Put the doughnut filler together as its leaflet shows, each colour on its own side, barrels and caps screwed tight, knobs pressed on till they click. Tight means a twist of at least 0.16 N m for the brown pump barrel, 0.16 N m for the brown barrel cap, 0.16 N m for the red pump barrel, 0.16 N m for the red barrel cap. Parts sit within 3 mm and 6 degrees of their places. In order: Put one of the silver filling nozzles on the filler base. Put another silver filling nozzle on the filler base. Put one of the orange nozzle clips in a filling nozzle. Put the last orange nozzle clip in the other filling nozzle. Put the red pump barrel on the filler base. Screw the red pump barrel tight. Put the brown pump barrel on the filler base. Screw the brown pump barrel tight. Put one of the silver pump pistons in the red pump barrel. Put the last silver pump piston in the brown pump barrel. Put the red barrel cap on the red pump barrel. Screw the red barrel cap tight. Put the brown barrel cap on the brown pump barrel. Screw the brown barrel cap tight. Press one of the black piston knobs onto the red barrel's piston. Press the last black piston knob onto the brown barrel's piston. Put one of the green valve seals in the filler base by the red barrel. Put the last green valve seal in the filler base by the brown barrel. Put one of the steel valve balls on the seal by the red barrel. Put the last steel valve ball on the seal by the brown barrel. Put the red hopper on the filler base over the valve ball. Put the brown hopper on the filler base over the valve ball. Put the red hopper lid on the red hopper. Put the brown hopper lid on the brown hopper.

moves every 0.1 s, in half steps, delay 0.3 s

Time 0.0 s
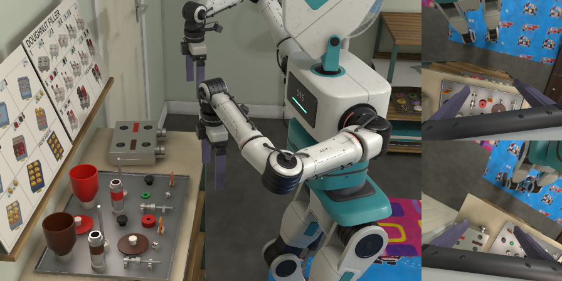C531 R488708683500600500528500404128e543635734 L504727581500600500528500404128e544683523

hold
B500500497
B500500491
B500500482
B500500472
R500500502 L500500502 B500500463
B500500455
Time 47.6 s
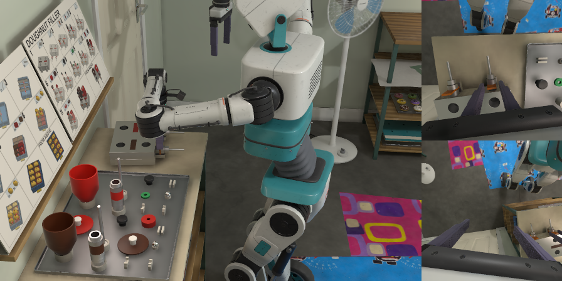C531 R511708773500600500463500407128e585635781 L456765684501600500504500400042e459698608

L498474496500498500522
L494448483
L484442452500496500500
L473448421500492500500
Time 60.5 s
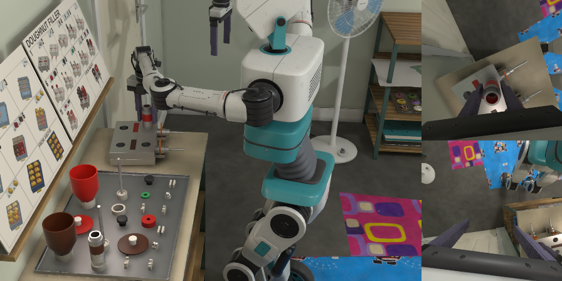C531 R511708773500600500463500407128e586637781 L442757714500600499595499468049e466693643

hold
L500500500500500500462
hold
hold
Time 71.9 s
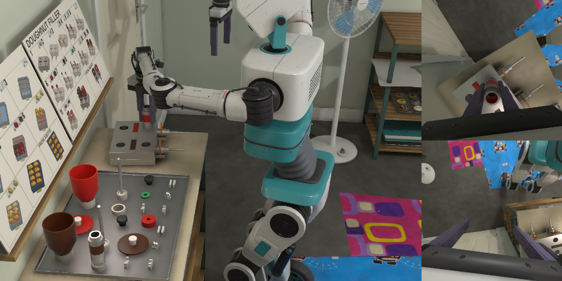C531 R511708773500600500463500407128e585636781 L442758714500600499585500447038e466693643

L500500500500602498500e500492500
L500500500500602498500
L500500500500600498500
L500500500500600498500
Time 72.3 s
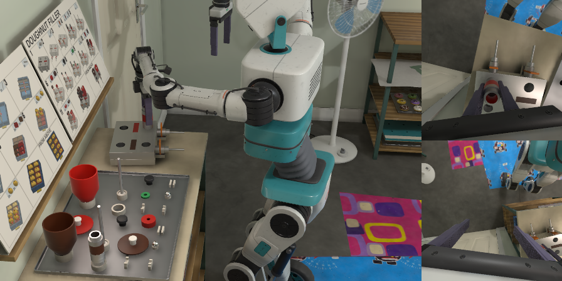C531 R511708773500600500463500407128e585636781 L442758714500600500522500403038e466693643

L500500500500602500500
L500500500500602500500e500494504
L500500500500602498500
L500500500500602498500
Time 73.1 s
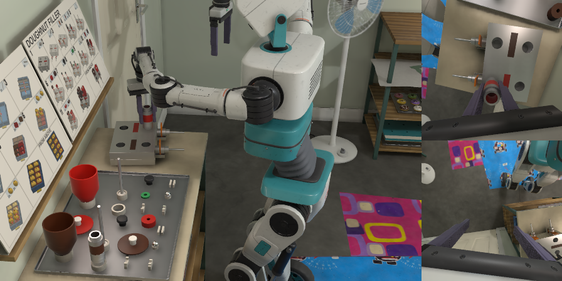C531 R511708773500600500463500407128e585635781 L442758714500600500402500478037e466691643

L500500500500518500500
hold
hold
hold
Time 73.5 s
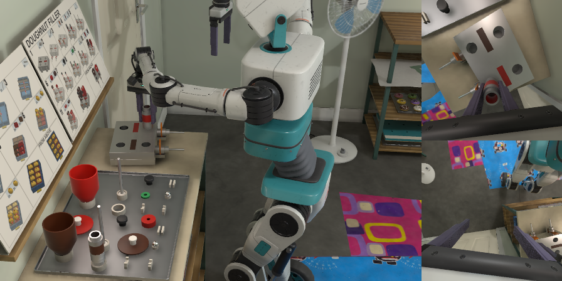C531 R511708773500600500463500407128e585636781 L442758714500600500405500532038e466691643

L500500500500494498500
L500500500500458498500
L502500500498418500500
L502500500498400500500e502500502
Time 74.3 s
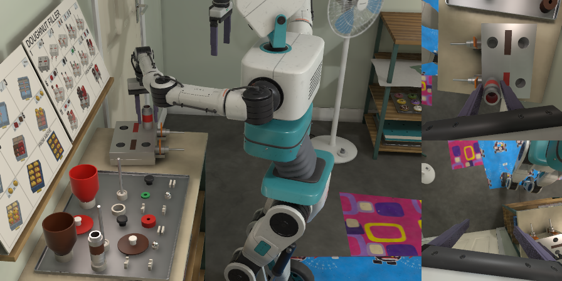C531 R511708773500600500463500407128e585636781 L442758714500600500408500461049e466691643

L500498500500398500500
L500500500500398500500
L500500500500398500500
L500500500500400500500e500498502
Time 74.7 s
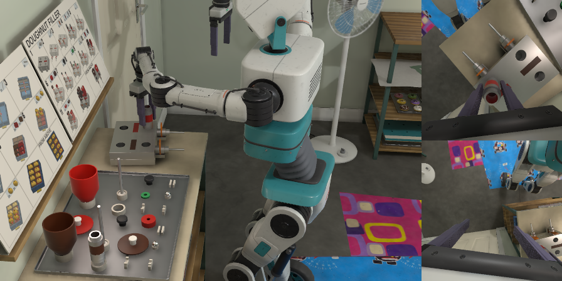C531 R511708773500600500463500407128e586637781 L442758714500600500453500412049e466691643

L500500500500400500500
L500500500500398500500
L500502500500398500500
L500500500500398500500
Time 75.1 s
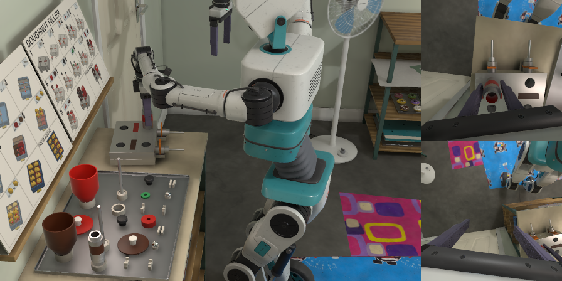C531 R511708773500600500463500407128e585636781 L442758714500600500529500404049e466692643

L500500500500406500500e500500502
L500500500500444500500
L500500500500482500500
hold
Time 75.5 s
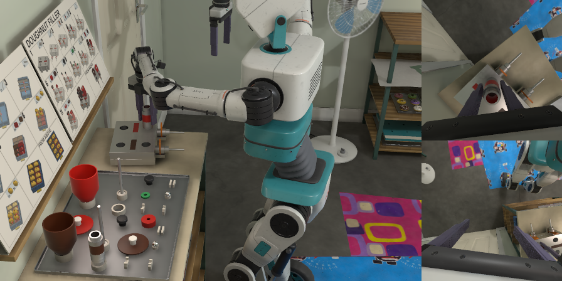C531 R511708773500600500463500407128e585636781 L442758714501600500592499460049e466693643

L500500500500500500460
L500500500500500500460
L500500500500500500460
L500500500500500500462
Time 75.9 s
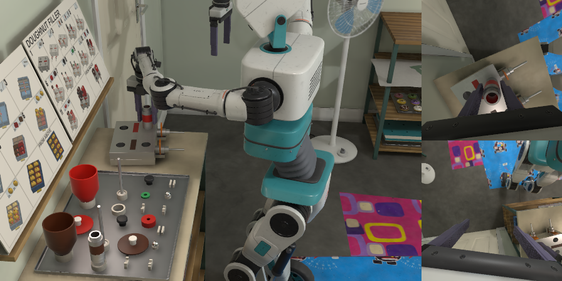C531 R511708773500600500463500407128e585636781 L442758714501600500595499468049e466693643

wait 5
L500500500500544500500
L500500500500588500500
L500500500500600500500
L500500500500602500500e498490500
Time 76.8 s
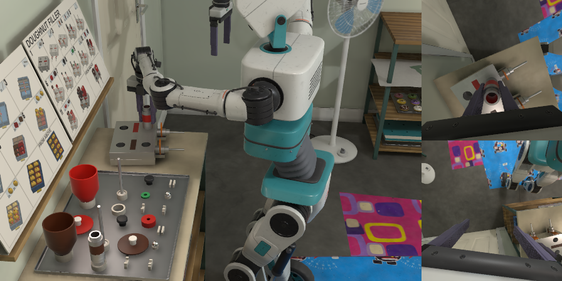C531 R511708773500600500463500407128e585636781 L442758714500600500595500468038e466693643

L500500500500602500500
L500500500500600500500
L500500500500602500500
L500500500500602500500
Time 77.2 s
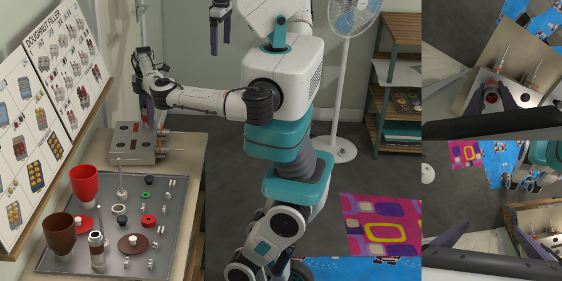C531 R511708773500600500463500407128e585636781 L442758714500600500549500413038e466692643

L500500500500602498500e500490500
L500500500500602498500
L500500500500600500500
L500500500500600498500
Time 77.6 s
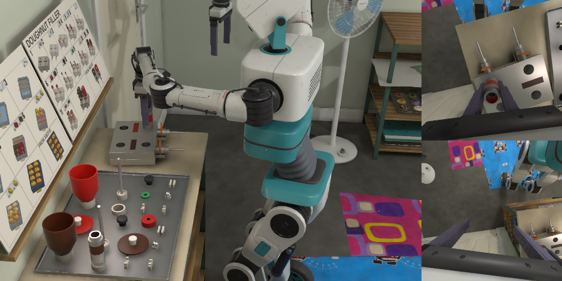C531 R511708773500600500463500407128e586636781 L442758714500600500474500404037e466692643

L500500500500602498500
L500500500500602498500
L500500500500602498500e500490500
L500500500500594498514
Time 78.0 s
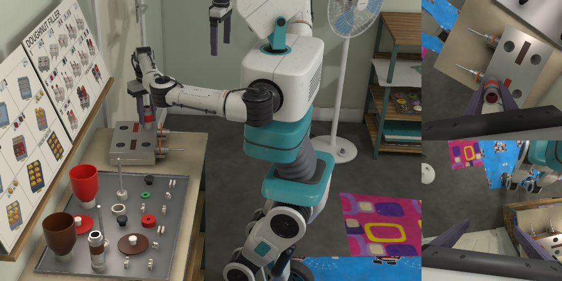C531 R511708773500600500463500407128e586637781 L442758714500600500413500450037e466691643

L500500500500558498512
hold
hold
hold
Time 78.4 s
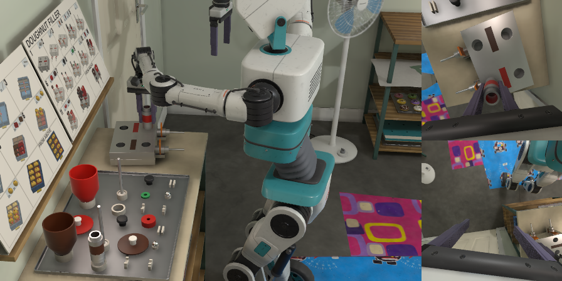C531 R511708773500600500463500407128e586637781 L442758714500600500404500529037e465690643

L502500500500500500500
L502500500500494500500
L500500500500456500500
L500500500500416500500
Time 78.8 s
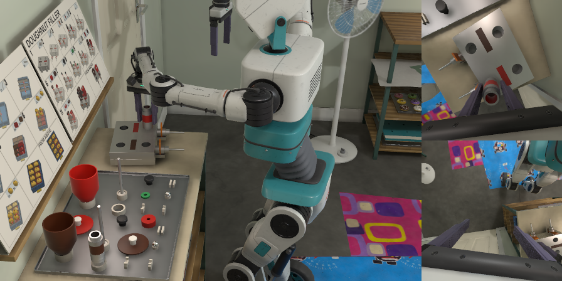C531 R511708773500600500463500407128e586637781 L442758714500600500405500532049e466690643

L500500500498402500500
L500500500498400500500
L500500500500398500500e500500500
L500500500500398500500
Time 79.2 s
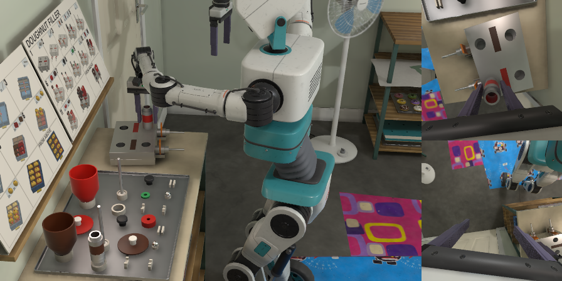C531 R511708773500600500463500407128e586637781 L442758714500600500400500500049e466691643

L500500500500400500500
L500502500500400500500e500502502
L500500500500398500500
L500500500500398502500
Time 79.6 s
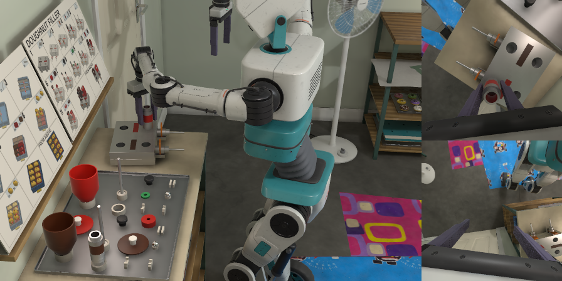C531 R511708773500600500463500407128e585636781 L442758714500600500430500429049e466691643

L500500500500398502500e498500498
L500500500500400500500
L500498500500400500500
L500500500500398500500
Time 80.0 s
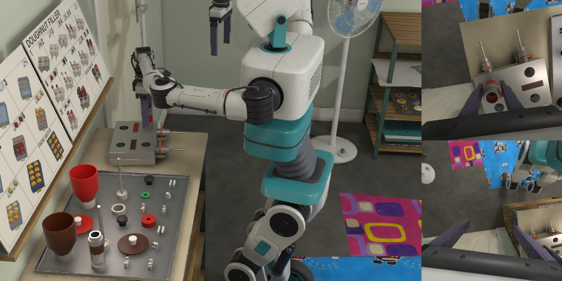C531 R511708773500600500463500407128e585636781 L442758714500600500500500400049e466692643

L500500500500398500500e500500500
L500500500500406500500
L500500500500442500500
hold
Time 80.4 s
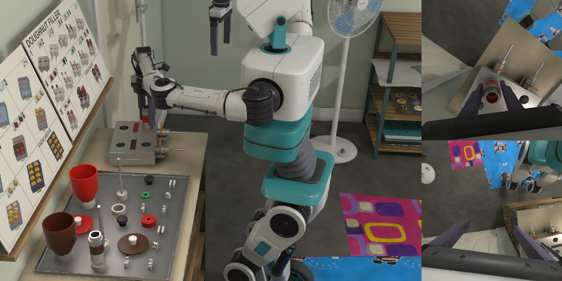C531 R511708773500600500463500407128e585636781 L442758714500600500571500429049e466693643

hold
L500500500500500500460
L500500500500500500460
L500500500500500500460
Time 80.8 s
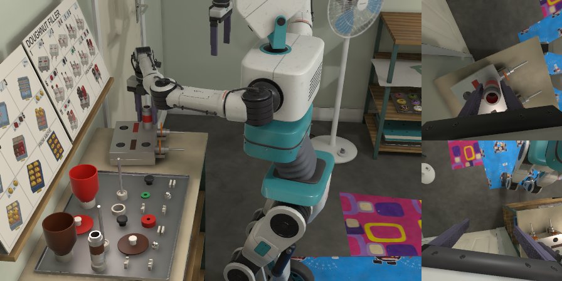C531 R511708773500600500463500407128e585636781 L442758714500600500595500468049e466693643

hold
L500500500500500500461
hold
hold
hold
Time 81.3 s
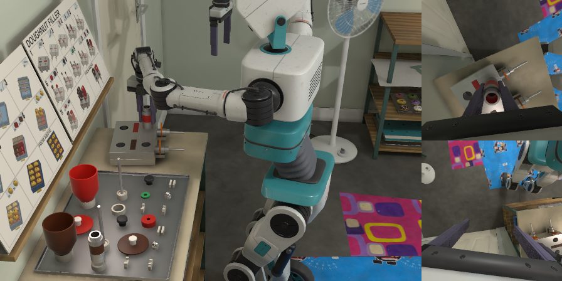C531 R511708773500600500463500407128e585636781 L442758714500600500595500468037e466693643

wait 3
L500500500500544500500
L500500500500588500500
L500500500500600500500e498490498
L500500500500602500500
L500500500500602498500
L500500500500600498500
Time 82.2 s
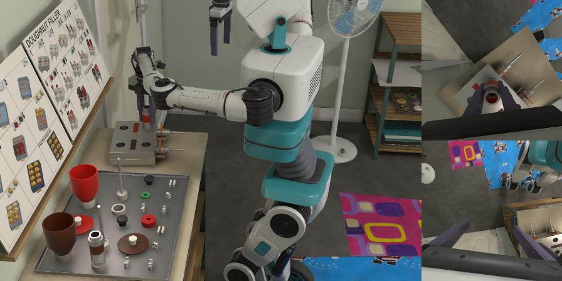C531 R511708773500600500463500407128e585636781 L442758714500600500579500439037e466693643

L500500500500602498500
L500500500500602498500e500492500
L500500500500600498500
L500500500500600498500
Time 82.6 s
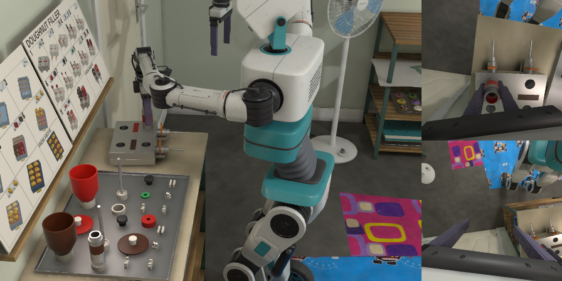C531 R511708773500600500463500407128e586637781 L442758714500600500513500401037e466692643

L500500500500602498500
L500500500500602498500
L500500500498602498500e504494504
L500500500498602498500
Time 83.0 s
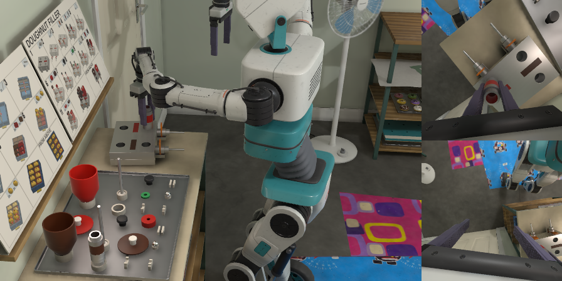C531 R511708773500600500463500407128e585636781 L442758714500600500439500421037e466692643

L500500500498602498500
L500500500498594500514
L500500500498558500512
hold
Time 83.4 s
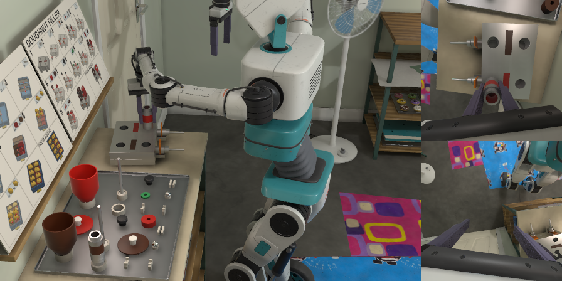C531 R511708773500600500463500407128e585636781 L442758714500600500401500488037e466691643

hold
L500500500500492500500
L500500500500456500500e500496500
L500500498500418500500
